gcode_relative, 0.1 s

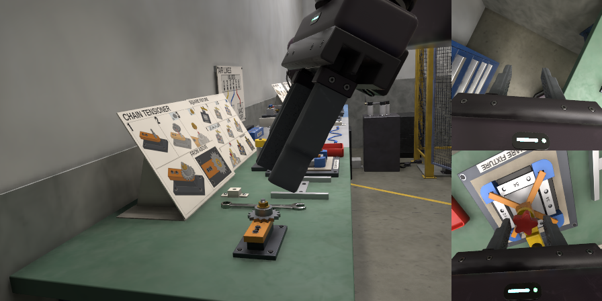R 136 -604 122, 0 0 -100, 61 79 0, 52. L 412 350 253, 50 0 -87, 0 -100 0, 48. Base. Camera 468 627 319, -5 -98 -18, -99 7 -8

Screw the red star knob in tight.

T1 G91 G1 X0.5 Y0.3 Z0.0 A0.0 B-0.1 C11.6 S52.4
